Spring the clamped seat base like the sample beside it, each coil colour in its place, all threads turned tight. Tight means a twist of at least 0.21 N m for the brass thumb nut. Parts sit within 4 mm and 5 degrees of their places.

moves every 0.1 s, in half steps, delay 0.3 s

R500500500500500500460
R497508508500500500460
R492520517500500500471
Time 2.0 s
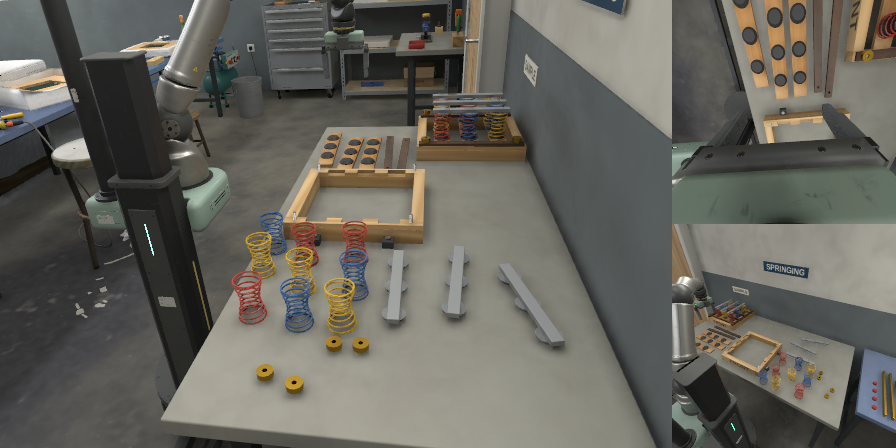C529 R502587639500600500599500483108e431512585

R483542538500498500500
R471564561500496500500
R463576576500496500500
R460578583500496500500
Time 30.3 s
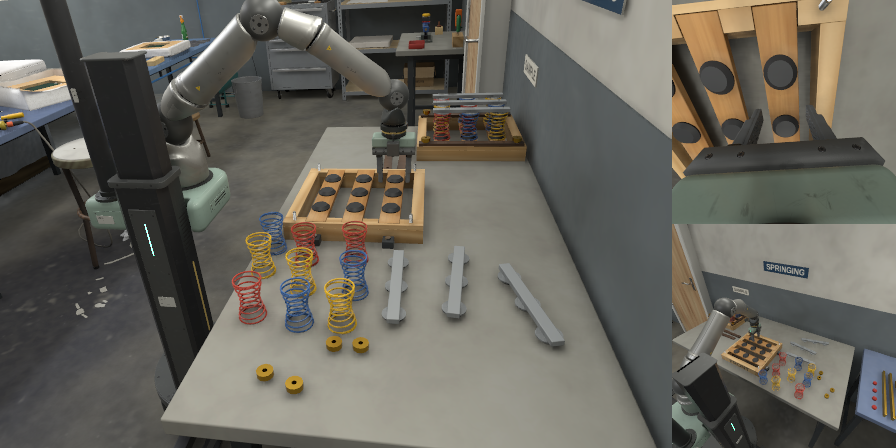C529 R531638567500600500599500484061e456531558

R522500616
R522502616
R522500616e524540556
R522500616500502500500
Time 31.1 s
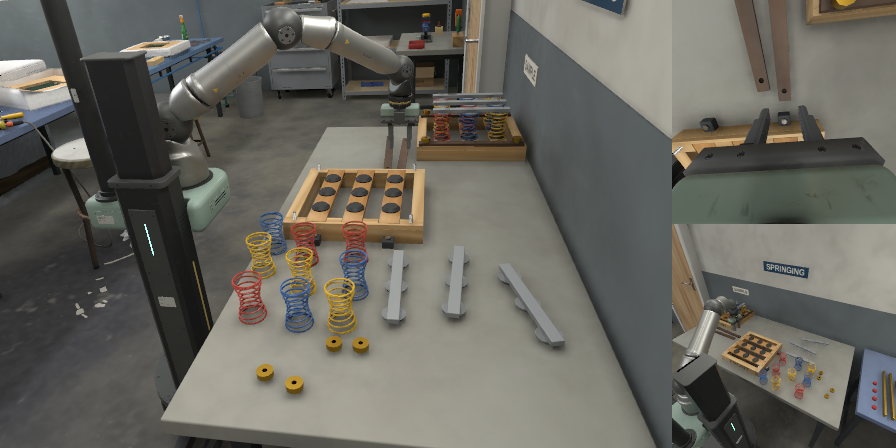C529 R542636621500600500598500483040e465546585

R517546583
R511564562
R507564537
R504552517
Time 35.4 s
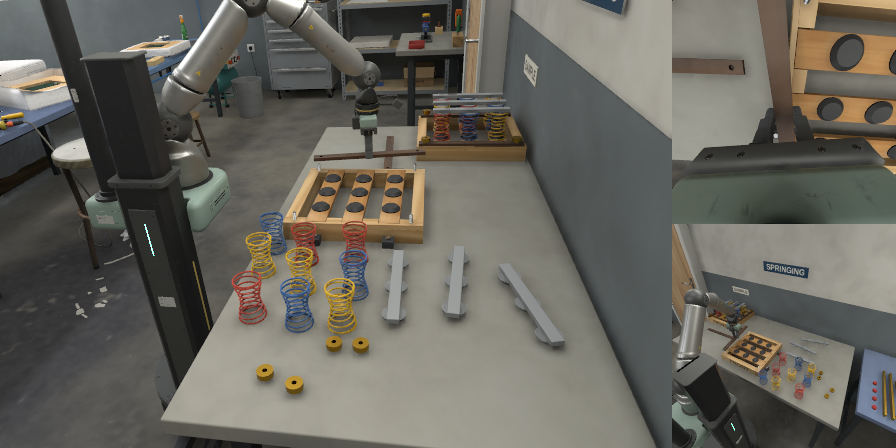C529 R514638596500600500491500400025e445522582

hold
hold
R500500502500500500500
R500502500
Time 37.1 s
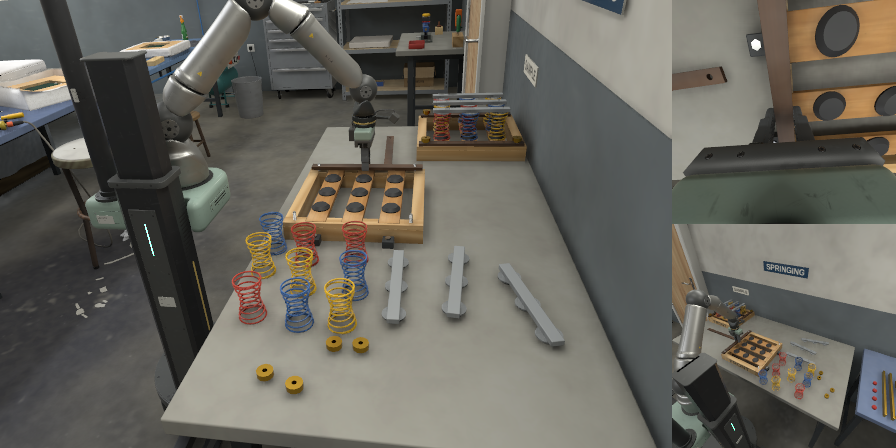C529 R513645594500600500483500401025e448524583

hold
R500502500500500500515
hold
hold
hold
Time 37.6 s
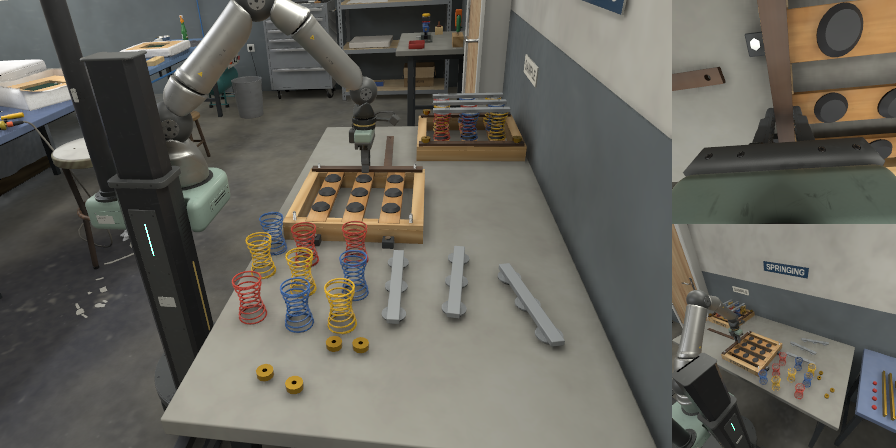C529 R513646594500600500483500401025e448525583

R500498500
R501486504500496500500
R505474511500490500500
R512466530500474500500
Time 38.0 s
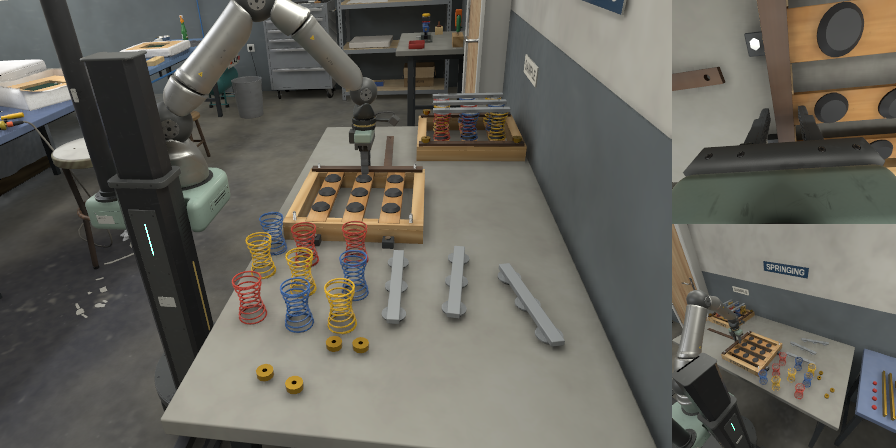C529 R513646594500600500483500401040e448525583

R519468551500456500500
R526480576500442500500
R533494596500434500500
R538500604500432500500e535540525
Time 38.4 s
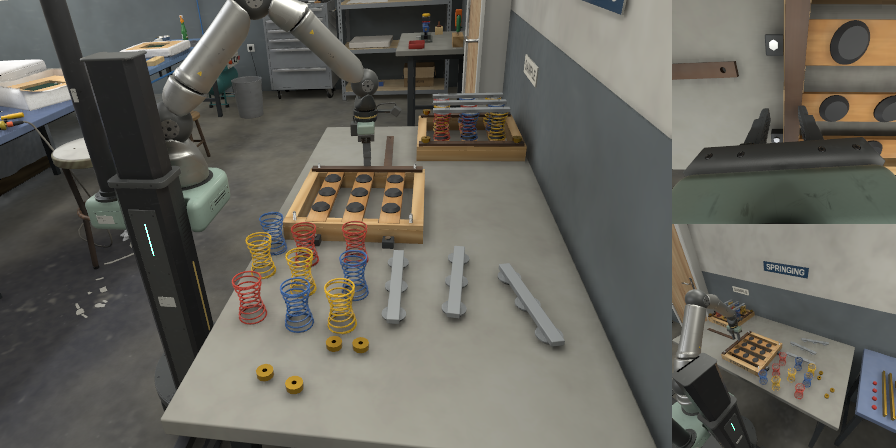C529 R515639601500600500503500400040e447524584

R537502606500430500500e537548527
R538508604500432500500
R537520606500432500500
R538540604500432498500
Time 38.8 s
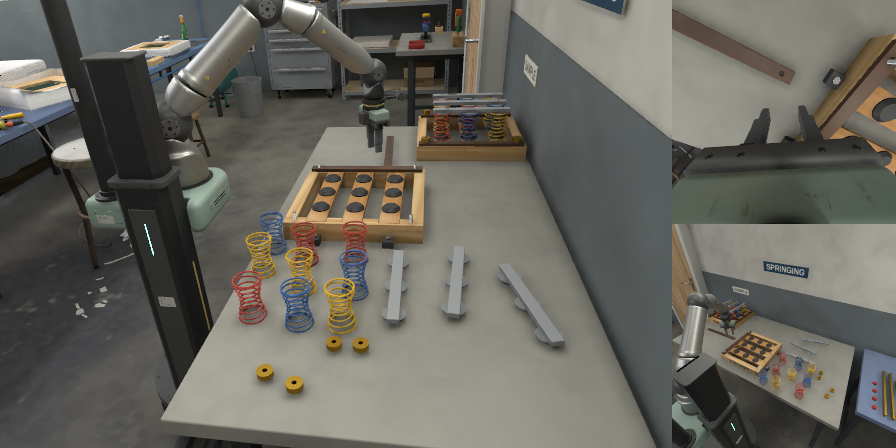C529 R523639623500600500552500415040e454532590

R535556598500434498500
R528558585502434500500
R525550568502438500500
R518534545500454498500
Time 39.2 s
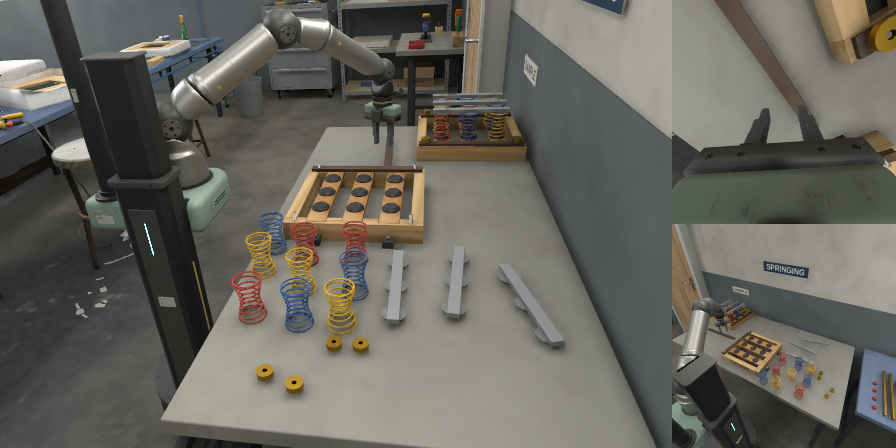C529 R531646645500600499587500451040e463550600

R510520530500470498500
R506508513500484498500
R502504502500496500500
hold
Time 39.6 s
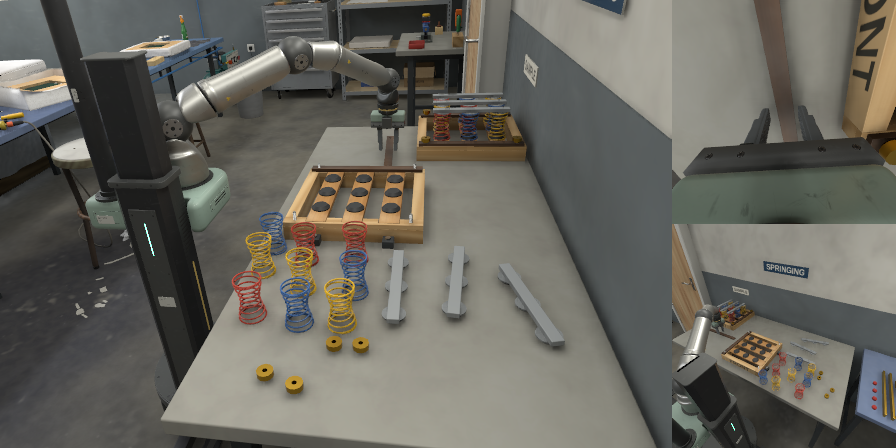C529 R535654656500600500599500486040e467564607

hold
hold
R500504500
R502510500502500500500
R502512500
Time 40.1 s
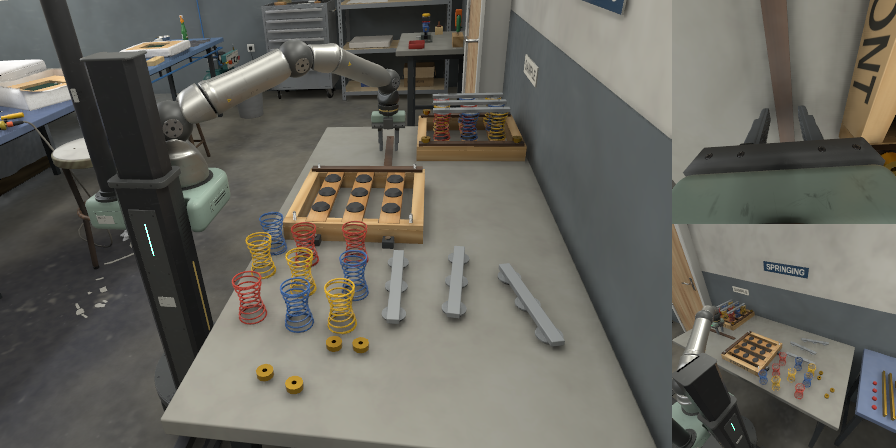C529 R535655657500600500599500488040e467565607

R500512500
R500510500
R500510500
R500506500
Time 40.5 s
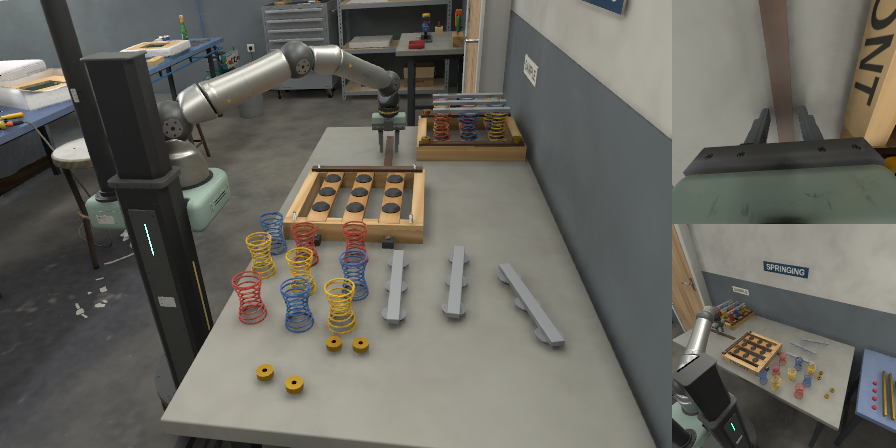C529 R535657657500600501599500488040e467566607

hold
hold
R500500500500500500460
hold
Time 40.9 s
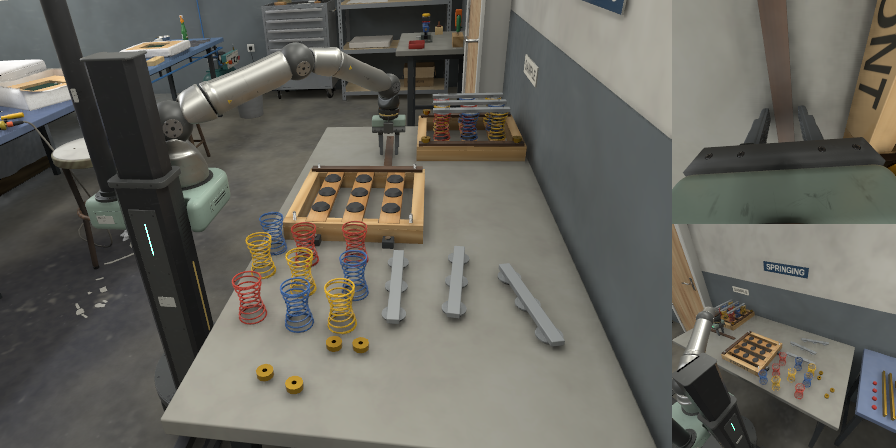C529 R535658657500600501599500488040e467567607

hold
hold
hold
hold
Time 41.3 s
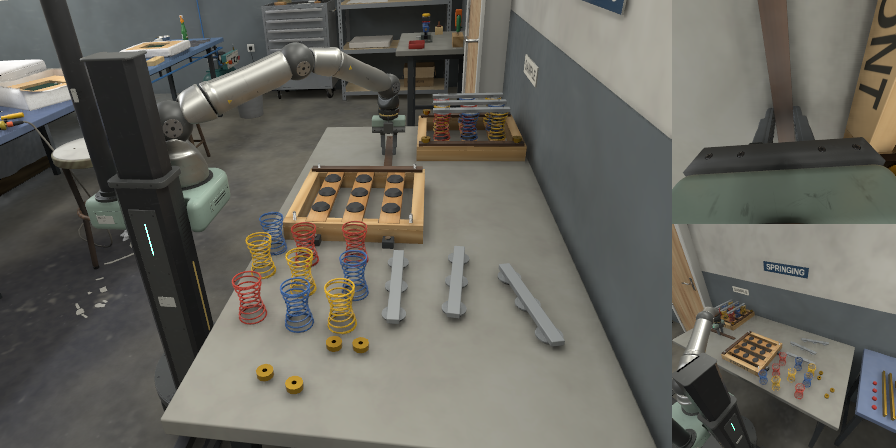C529 R535658657500600501599500488025e467567607

R500486498
R499468494500502500500
R495442479500506498500
R490422458500510500500
R482418429500518500500
R475432406500526502500
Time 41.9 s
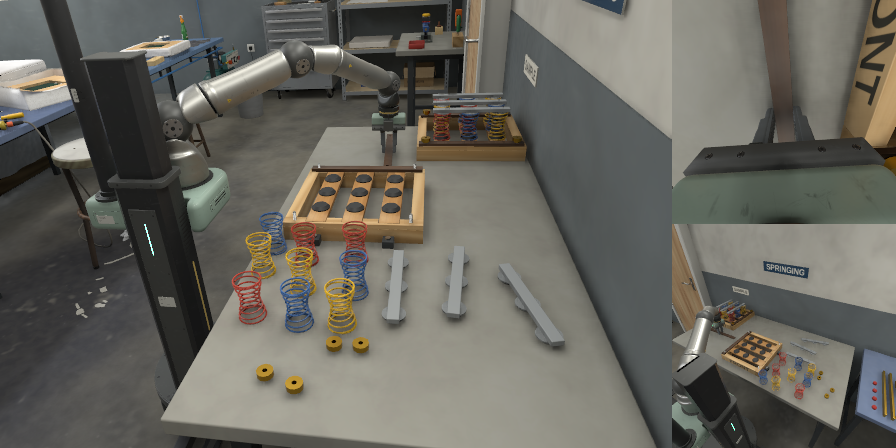C529 R535654656500600501599500487025e466561605

R473456393500532502500e471416431
R474480387500536502500e473432436
R472494385500538500500e472442441
R470498385498540500500
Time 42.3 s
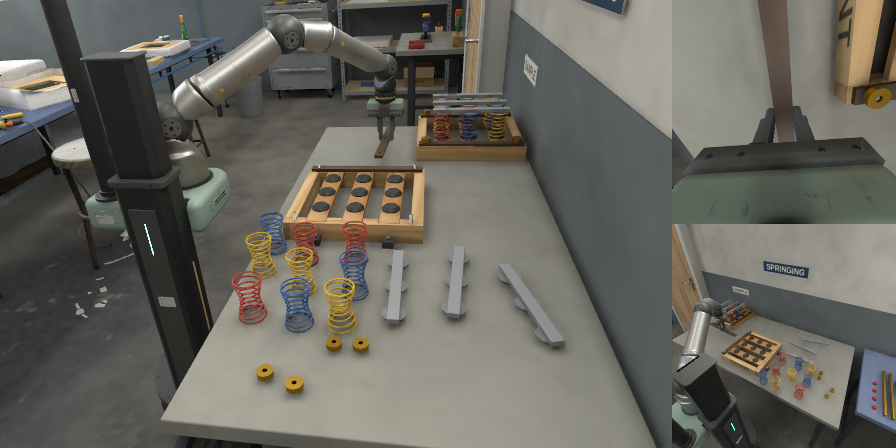C529 R531638639500600501596500471025e460541592

R472498387498540502500
R474500387500538502500
R472500387500538500500
R472500385500538500500
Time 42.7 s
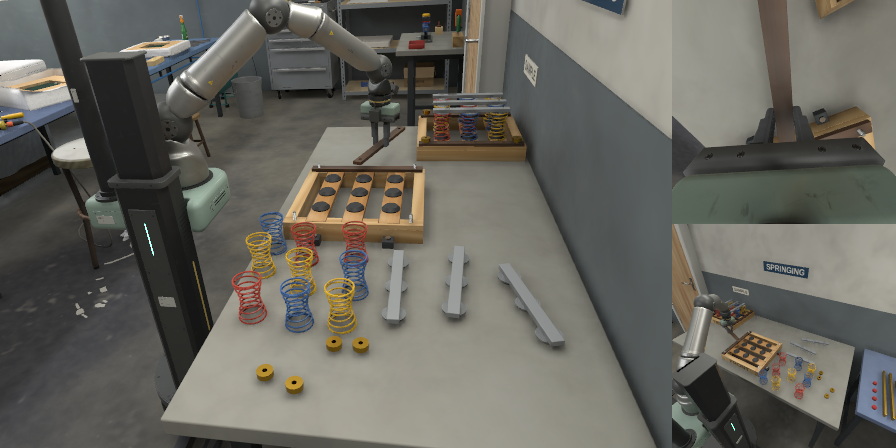C529 R524637614501600500583500444025e453529580

R472498387500538500500
R472500387500538502500
R472500387500538502500
R472500387500540500500
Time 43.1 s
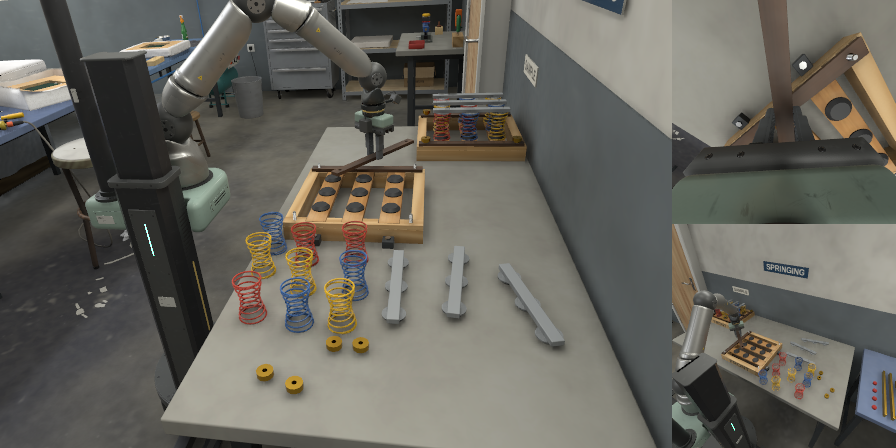C529 R518637589501600501563500423025e447522571

R472498385498540500500e480486457
R472500385498538500500
R472500387500538500500
R471498389500538500500
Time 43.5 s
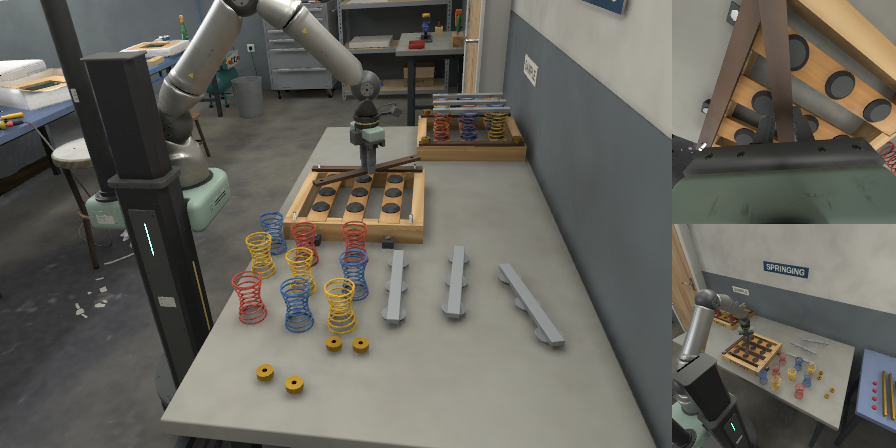C529 R512637564501600501537500407025e443518562

R473500389500538500500
R473500389500536500500
R477502404500530502500
R480506425500524502500
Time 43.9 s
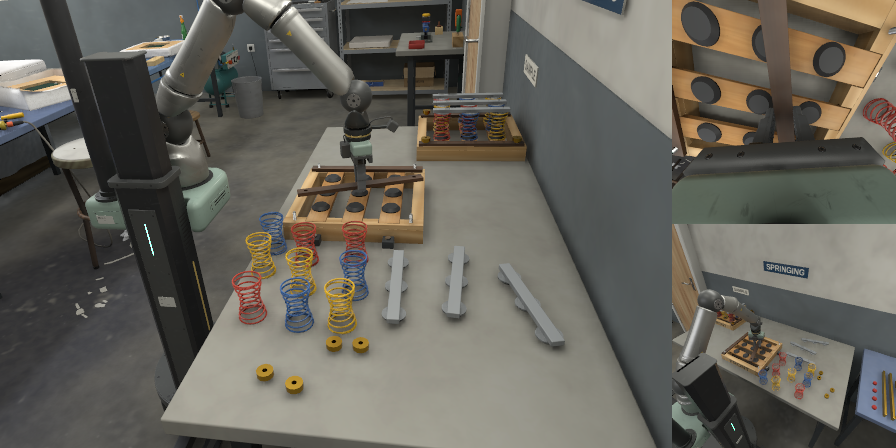C529 R506636539501600500509500400025e440517553

R487512450498516500500
R492512469498510498500
R498508486
R499504496500502500500
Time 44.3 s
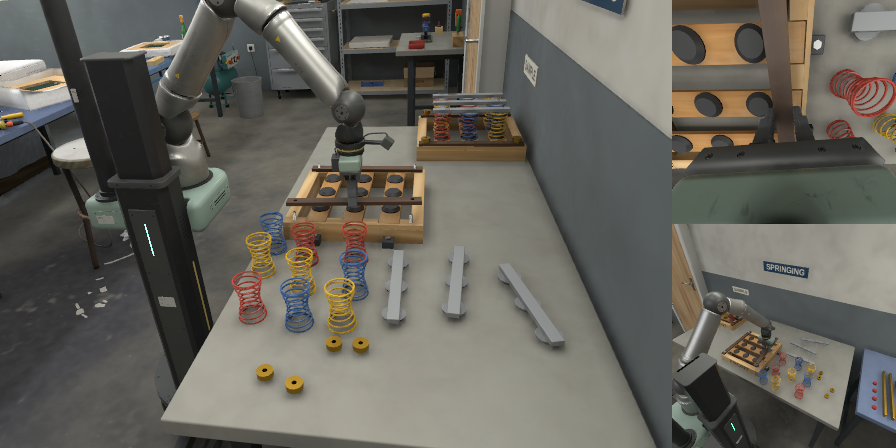C529 R501638519500600500487500401025e440519547

R500500500
hold
hold
R500504500
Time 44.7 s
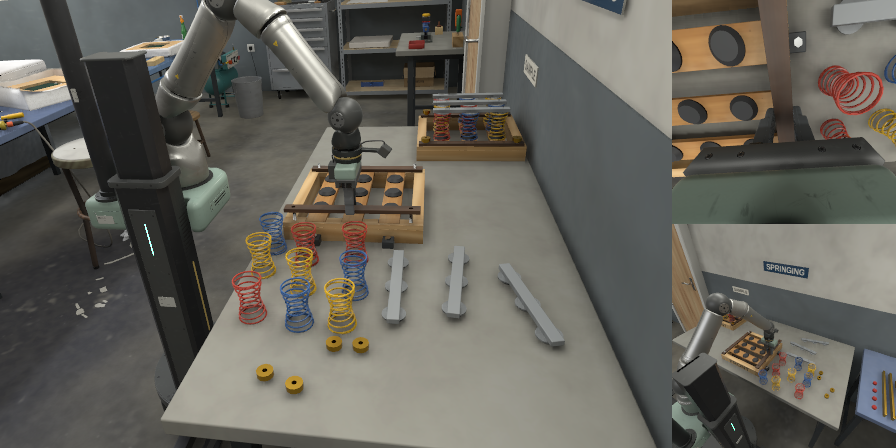C529 R500639516501600500484500401025e440519547

R500508500
R500510500
R500510502
R500512500502500502500
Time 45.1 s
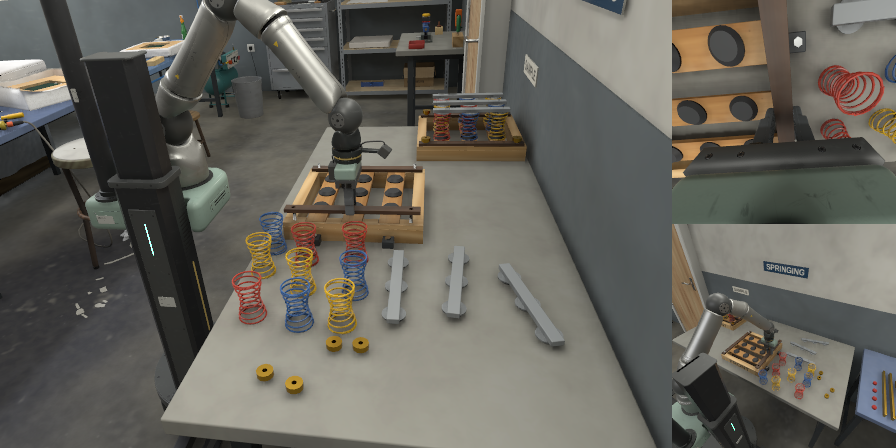C529 R500640516501600500484500401025e441520546

R502512500
R502510500500500500500
R500510500
R500510500
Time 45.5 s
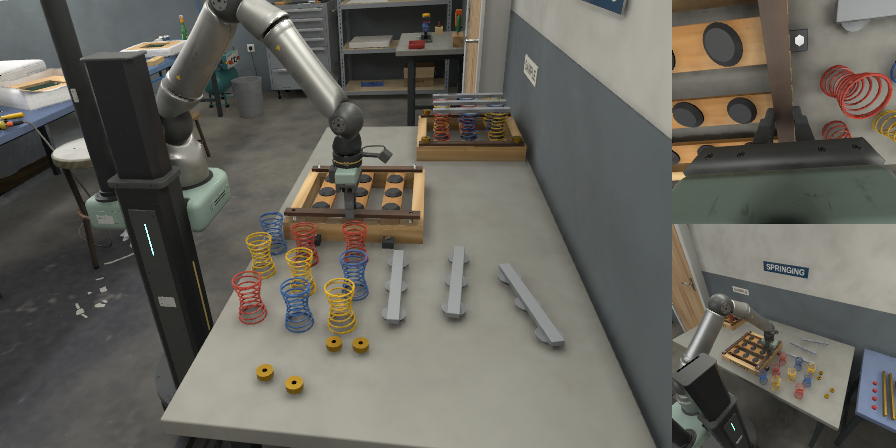C529 R500643516500600501484500401025e442521546

R500510500
R500510500
R500508500
hold
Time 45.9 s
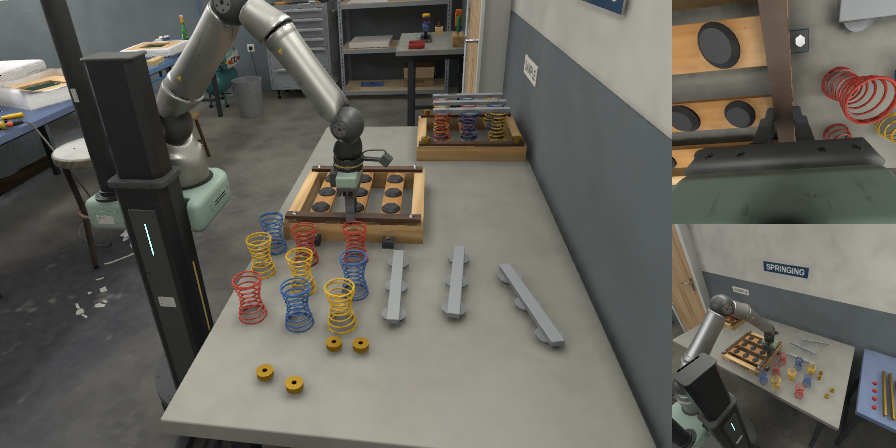C529 R500645517500600500484500401025e443522545

hold
R500500500
hold
R500500500500500500515
hold
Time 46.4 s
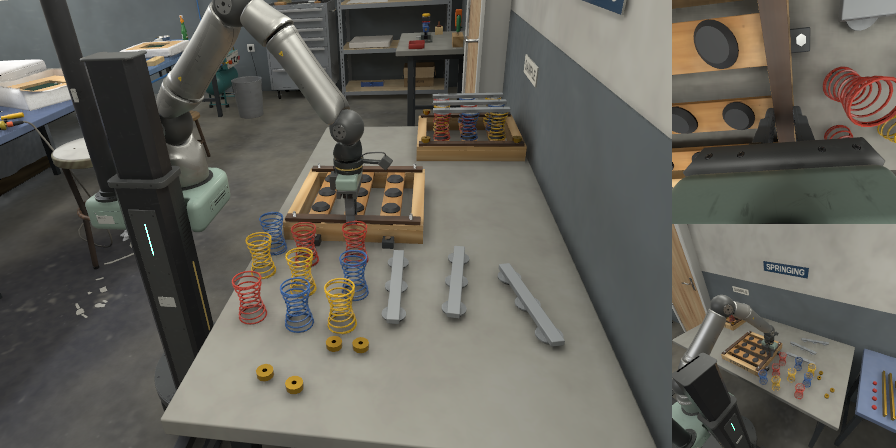C529 R500646517500600500484500401025e444523545

hold
hold
R500498500
R500488498
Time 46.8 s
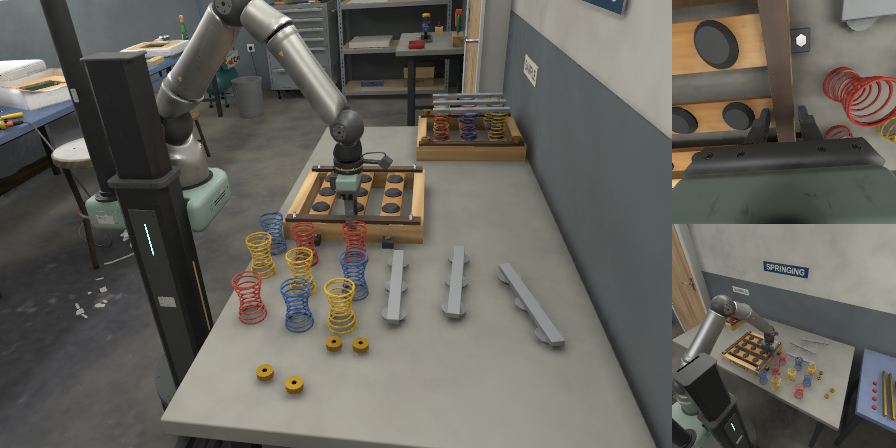C529 R500646517500600500484500401040e444523545

R503472496
R513446482500502500500
R525428465500506500500
R543432441500510500500
R555452425500512500506e519528464
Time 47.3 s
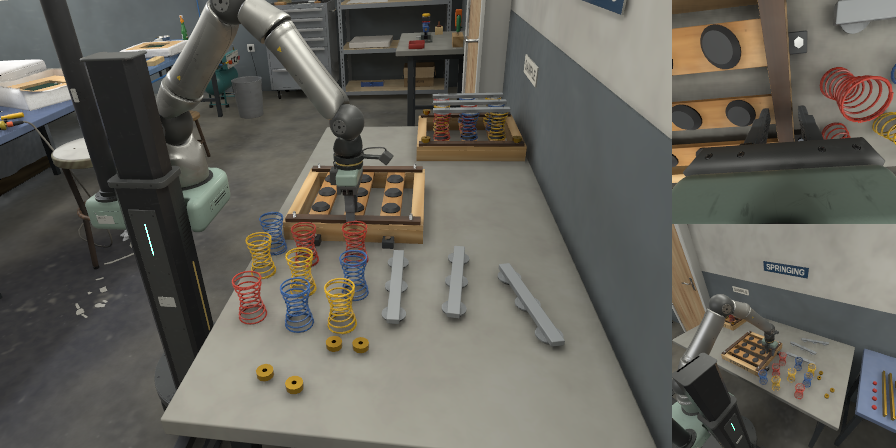C529 R502639515500600500483500401040e441520546

R563498414500516500500
R563538412500518500500
R564562416500518500500
R560568416500518500500
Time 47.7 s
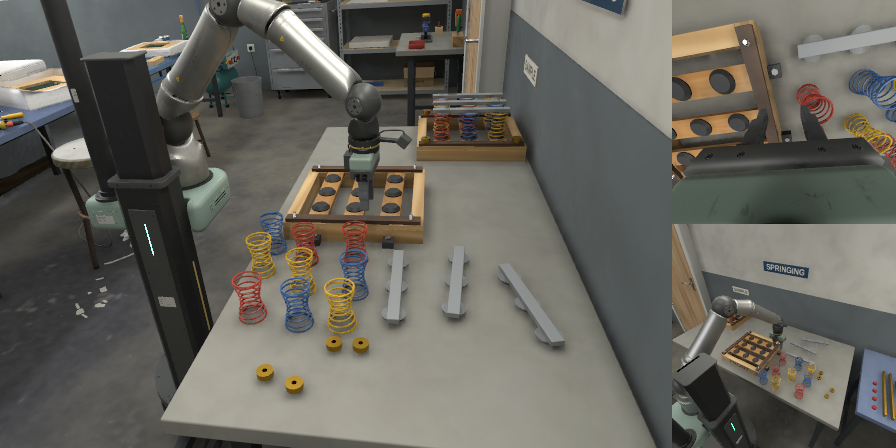C529 R513630499500600500474500403046e445526539

R553562427500516500500
R545552440498512500500
R530536458498508498500
R518522474
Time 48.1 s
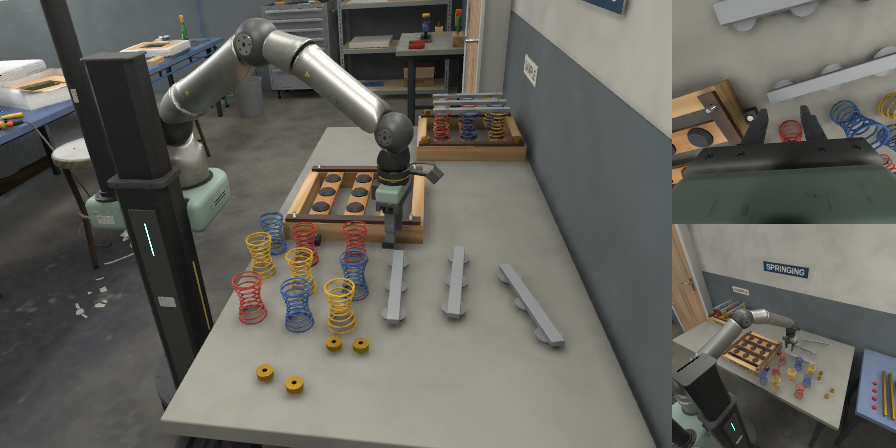C529 R526643482499600501462500408046e458548528

R508510489
hold
R502500500500502500500
R500500500
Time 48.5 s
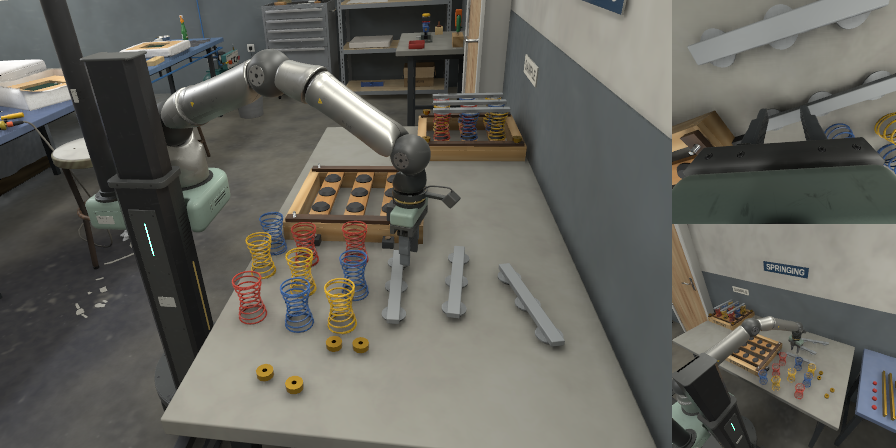C529 R530648475500600500458500409046e461558524

hold
B499500499
B493500490
B483500473
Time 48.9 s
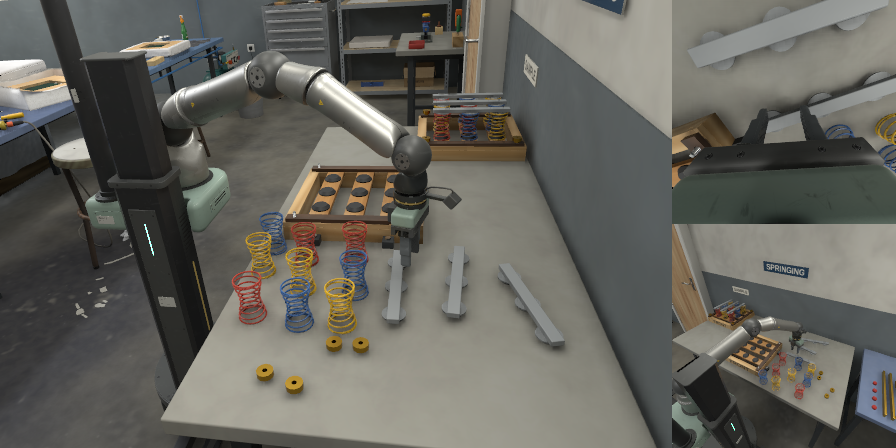C529 R530648475500600500458500409046e461558524

B472499455
B465498444
B462497441
B466496446
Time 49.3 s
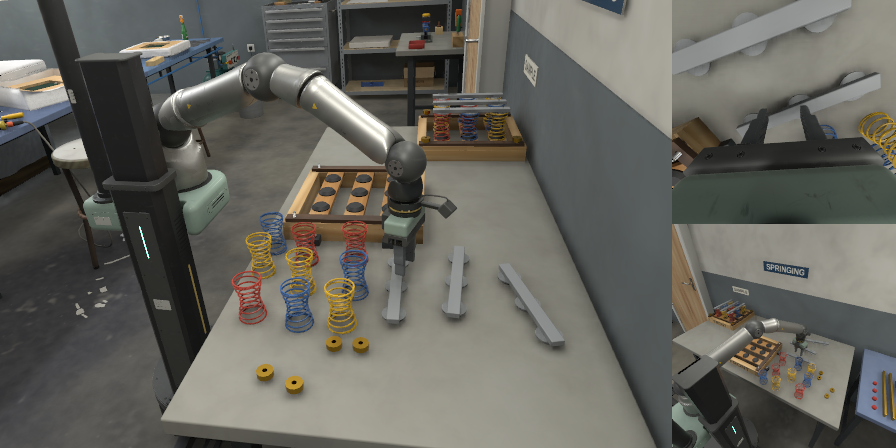C529 R523648458500600500451500413046e457558512

B474495458
B486497476
hold
hold
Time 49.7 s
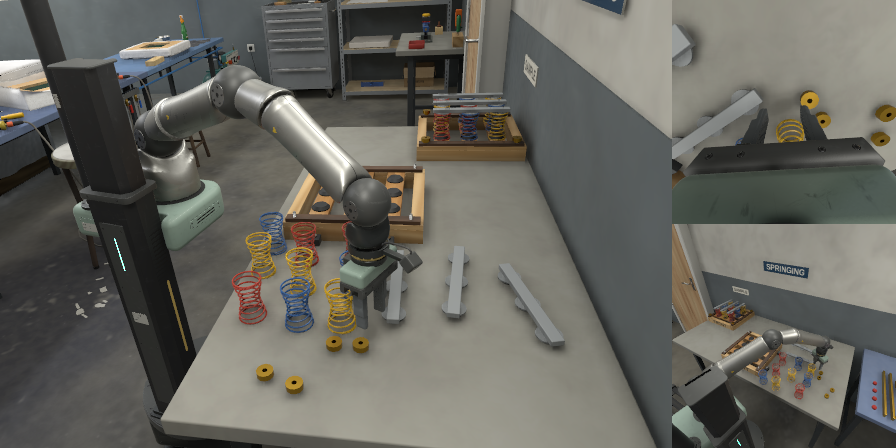C529 R503648421500600501438500422046e447558485

hold
hold
hold
hold
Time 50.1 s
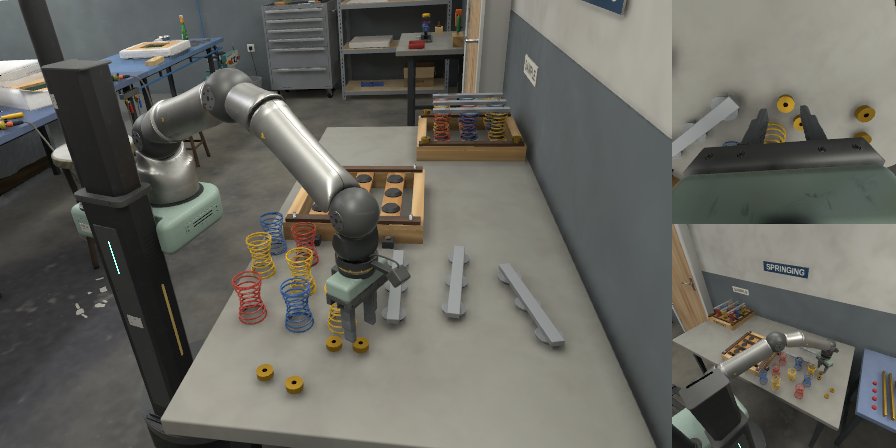C529 R502648419500600500437500423046e447558484

R499510496
R499522494
R499524496
R500516498
R500508500
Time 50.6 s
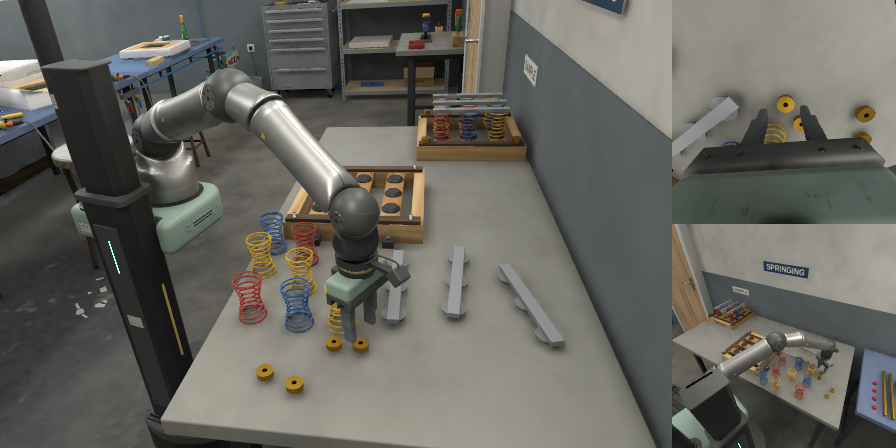C529 R501650419500600500437500423046e447560483

hold
hold
hold
hold
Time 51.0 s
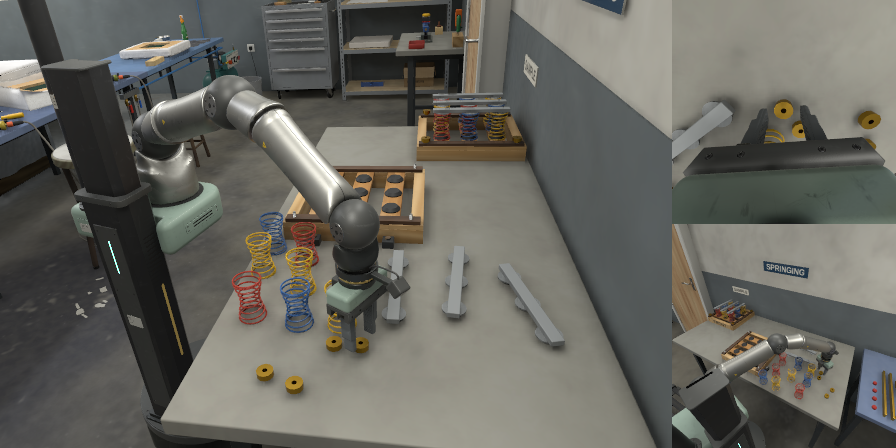C529 R501653418500600500437500423046e447561482

R500502500
R500506500
R500510502
R500512502
R500512500
R500512500
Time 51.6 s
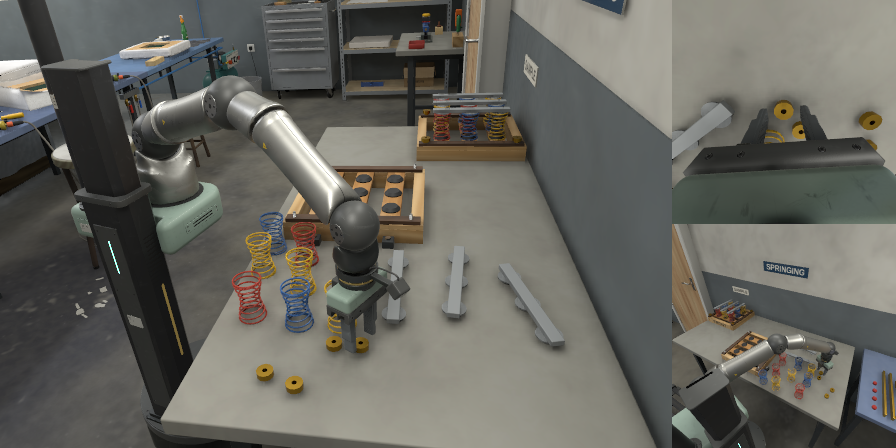C529 R501654419500600500437500423046e447561482

R500510500
R500510500
R500508500
hold
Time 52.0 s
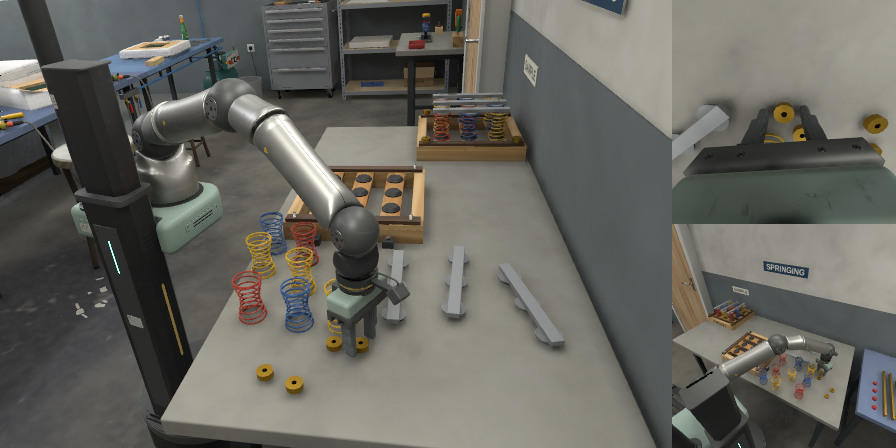C529 R501657419500600500437500423046e448563482

hold
R500500500500500500460
R500500500500500500460
R500500500500500500464
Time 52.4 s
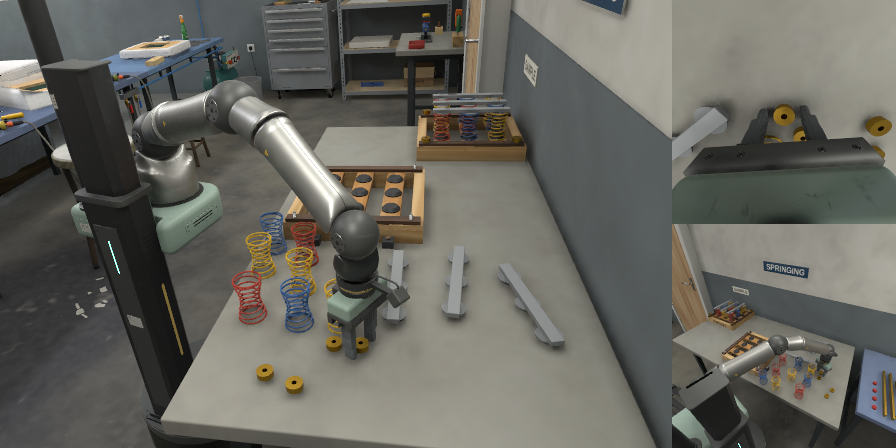C529 R501658419500600500437500423046e448563482

hold
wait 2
R500486500
R500468500
R500440502500498500500
